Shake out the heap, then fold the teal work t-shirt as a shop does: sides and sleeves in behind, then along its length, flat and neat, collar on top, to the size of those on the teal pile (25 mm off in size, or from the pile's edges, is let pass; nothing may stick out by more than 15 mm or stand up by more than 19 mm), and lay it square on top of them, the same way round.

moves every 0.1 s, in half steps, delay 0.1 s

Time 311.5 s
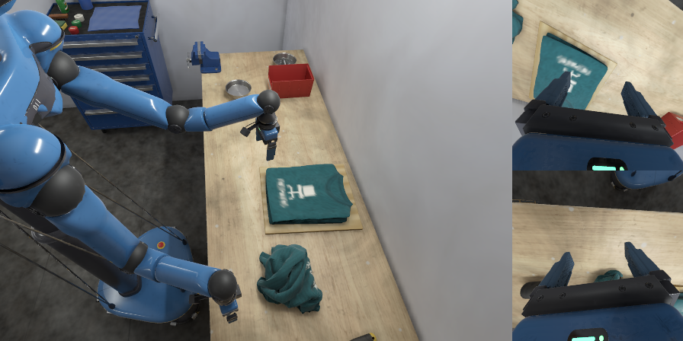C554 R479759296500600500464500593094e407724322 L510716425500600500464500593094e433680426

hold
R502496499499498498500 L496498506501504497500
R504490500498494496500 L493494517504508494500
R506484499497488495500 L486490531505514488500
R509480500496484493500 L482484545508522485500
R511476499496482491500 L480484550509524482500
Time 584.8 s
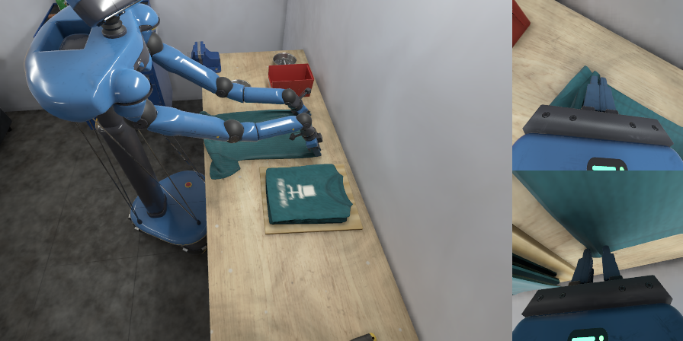C554 R581779473547588497507500600021e477723454 L575777538558577528543500410004e462727531

hold
hold
R500506500500500500492
hold
hold
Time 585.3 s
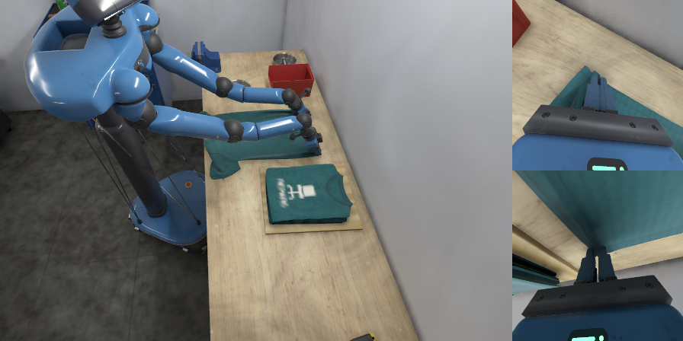C554 R581779473547588497507500600010e477723454 L575777538558577528543500410004e462727531

R500508500
R502508499500500500495
R500508500500500500495
R499508498
R499508498499500503500
hold
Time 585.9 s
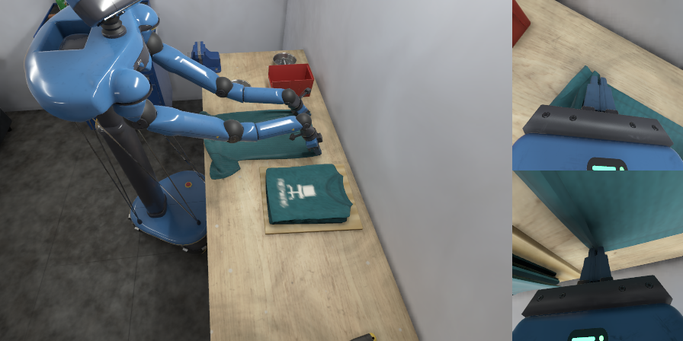C554 R581779473547588497507500600003e477723454 L575777538558577528543500410004e462727531

hold
hold
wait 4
R501508497
hold
hold
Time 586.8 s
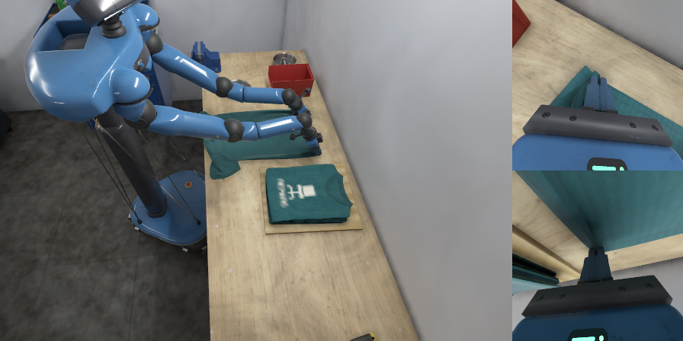C554 R582779473547588497507500600003e477722454 L575777538558577528543500410004e462727531

hold
R499508498
hold
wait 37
R499494498 L498488501
R496476497 L496472502
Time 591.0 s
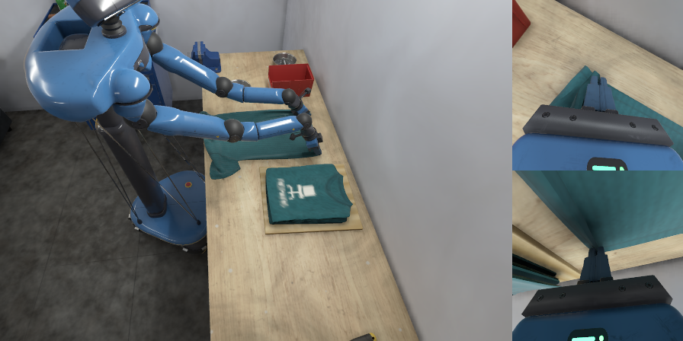C554 R581779473547588497507500600003e477722454 L575776538558577528543500410004e462727531

R492452497 L491454504
R488436497499502498500 L483440506
R485432496500504496500 L478434509
R482432495498504492500 L476436510502500499500
R479434493497502490500 L474438510503500496500
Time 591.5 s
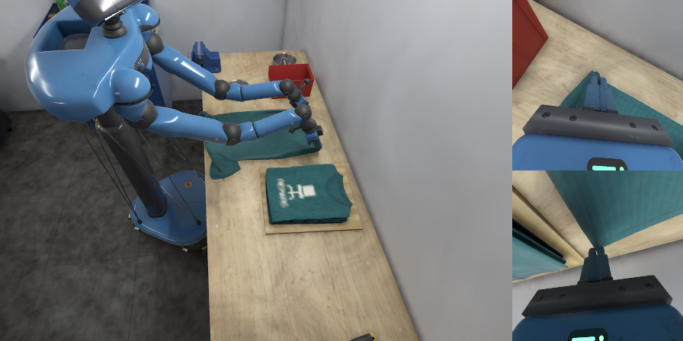C554 R579764472549587496509500600003e475726454 L571762539558576528543500410004e459732532

R478436491499504489500 L471442510
R482450491500504491500 L476452510501500497500
R486464494499502494500 L481466507
R492480497 L489484505
L496494502
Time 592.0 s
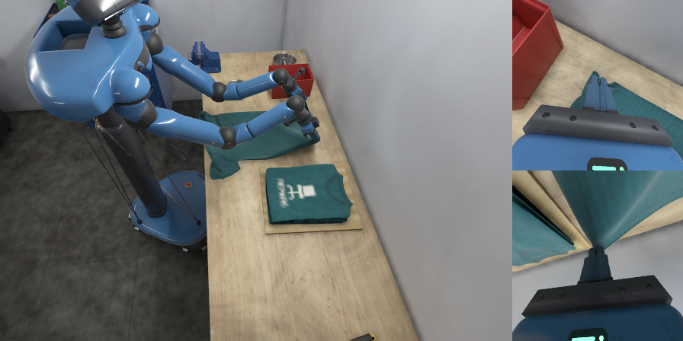C554 R574751470555583494511500599003e470733453 L564750541560575528543500410004e456736533

hold
hold
hold
hold
hold
L500498500
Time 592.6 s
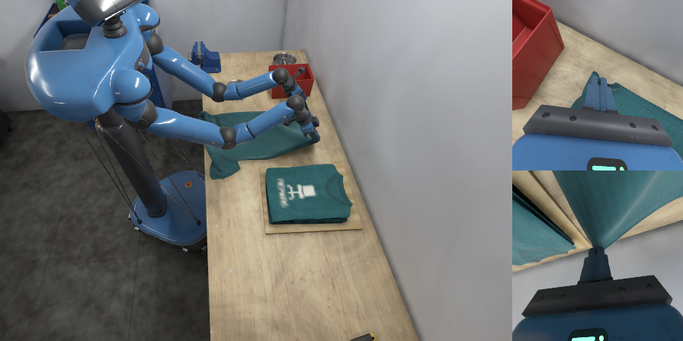C554 R574751470555583494511500599003e470733454 L564749542560575528543500410004e456736533

hold
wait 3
R491482495499500494500 L488482503500500496500
R480462492498498487500 L477464507498500492500
R471442490498498483500 L466444512497498488500
R463426487498498479500 L458430514496498487500
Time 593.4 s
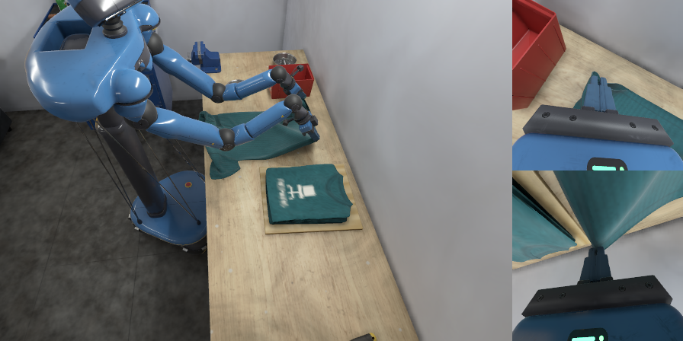C554 R572747469559581494511500599003e468736453 L562746542562573528543498410004e454738533

R460418486497496475500 L452424517495498485500
R459418484497496475500 L453422518495498485500
R459420484498496477500 L455424517495498485500
R459422484498496479500 L456424515496500482500
R459422484499494480500 L454422516498502481500
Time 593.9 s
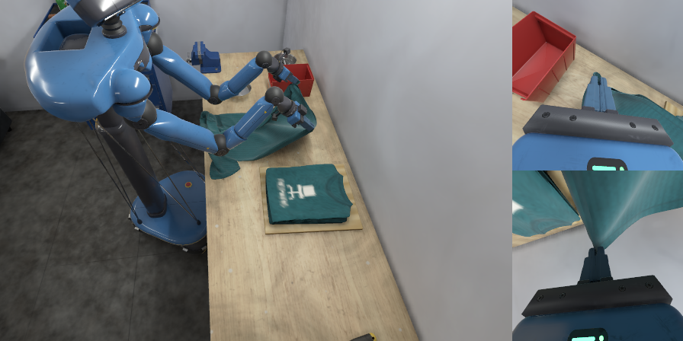C554 R560723465577564495507500600003e461744452 L549723547573563526543486411004e450744536

R458422483498492481500 L453422518498502481500
R459420484498492481500 L453422518495502480500
R459420484500492482500 L454420516495502480500
R462418485500492482500 L458418514497502479500
R464418486499494480500 L461418508498502479500
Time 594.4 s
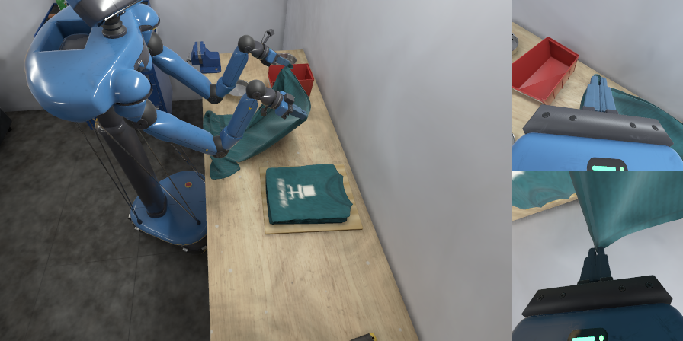C554 R549704461586551500500500600003e461744451 L537704551583551522538476411004e450744539

R465416488501494479500 L462418505501502479500
R466414490500494478500 L464416504501504479500
R469414491502496477500 L466412503502506477500
R469414491502496477500 L468412502502504477500
R469412491502496477500 L468412502502504477500
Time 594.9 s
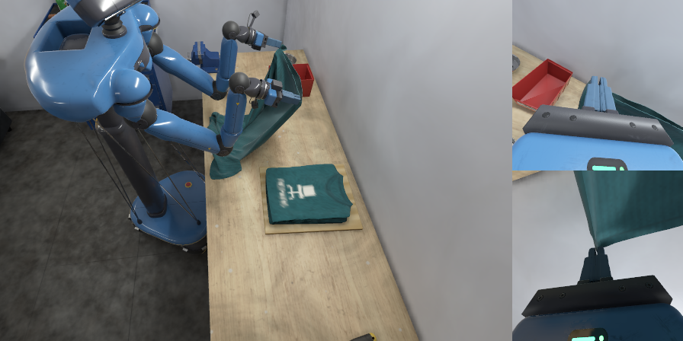C554 R540681458595532505495500600003e466739450 L527681553593532520530470409004e454739541

R469410491502496477500 L469410500502506477500
R470410493500494478500 L469410500502506477500
R471408494500494478500 L470408499502504477500
R473406495502496477500 L472406498504504476500
R475410494503496479500 L472410498505504478500
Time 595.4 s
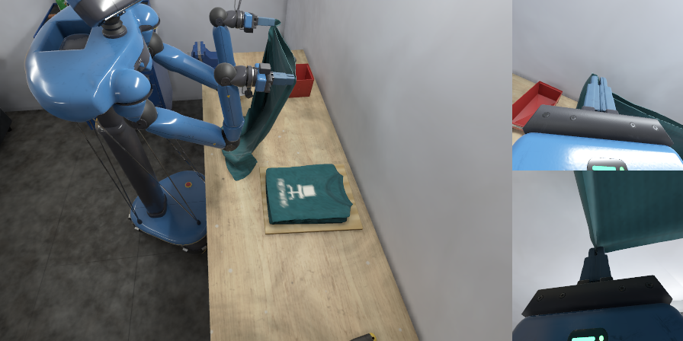C554 R531656456599511510490500599003e474729450 L518656553598511516519466408004e461729543

R480426496502496481500 L479426499502504481500
R486446498502496486500 L486446498500504487500
R493472499 L493472499501502493500
R497490499
L500498500
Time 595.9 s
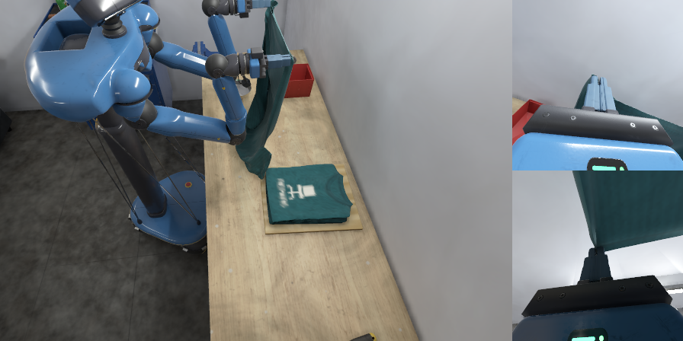C554 R527639455599497513487500599003e479720449 L513639552599497513511466407004e466720545

hold
hold
hold
hold
hold
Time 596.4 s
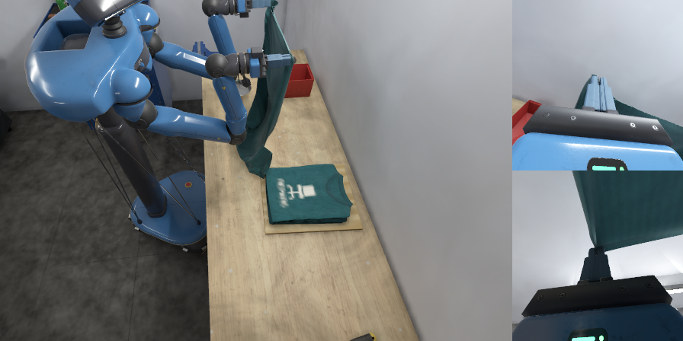C554 R527639455599497513487500599003e479720449 L513639552599496513511466406004e466720545

hold
hold
hold
hold
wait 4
B496500500
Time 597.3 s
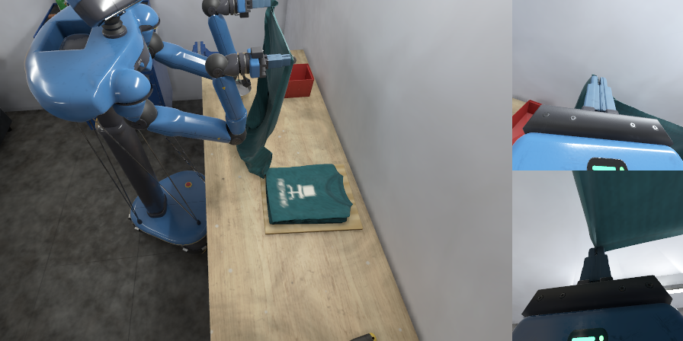C554 R527639455599497513487500599003e479720449 L513639552599496513511466407004e466720545

B489500500
B479500499
B469500499
B460500500
B453500500
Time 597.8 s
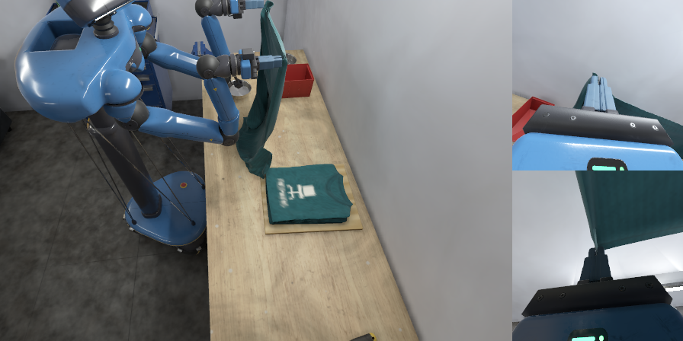C554 R514639453599497513487500599003e466720447 L501639550599497513511466406004e453720543

B447500499
B441500499
B437500500
B435500500
B433500499
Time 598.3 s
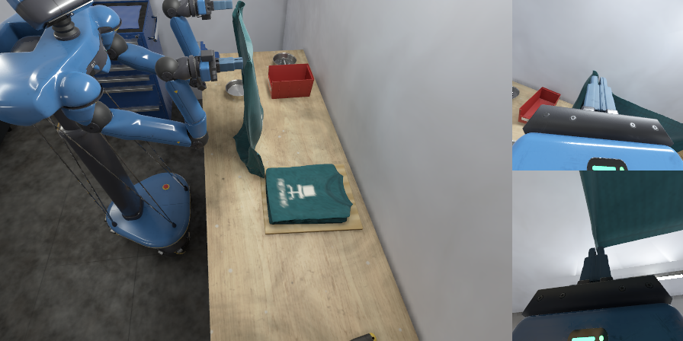C554 R485639449599497513487500599003e441720444 L472639546599497513511466406004e428720540

B432500499
B434500499
B437500499
B441500499
B446500500
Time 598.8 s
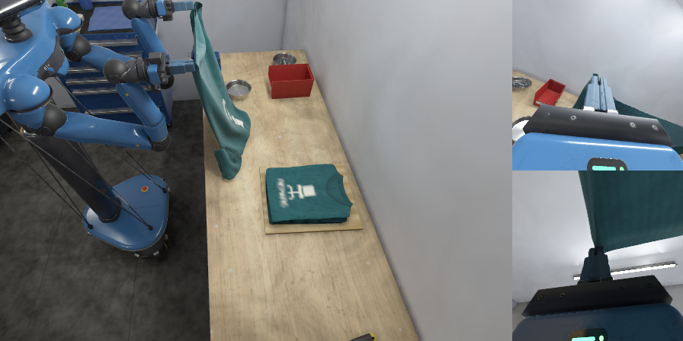C554 R448638443599496513487500599003e405720438 L435638541599496512510466406004e392720535

B453500500
B461500499
B469501499
B478500500
B488500500
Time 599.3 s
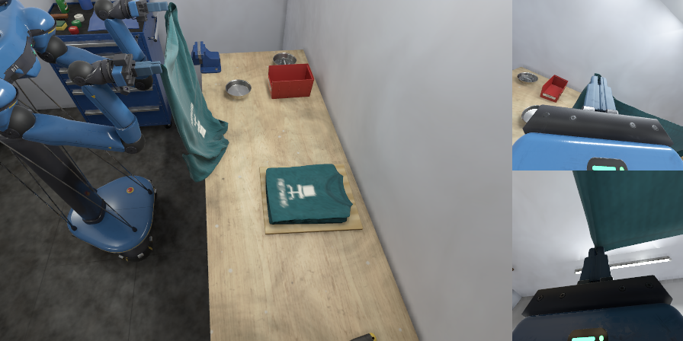C554 R425638440599496513487500599003e380720435 L413638538599496512510466406004e368720532

hold
hold
hold
L500500500
hold
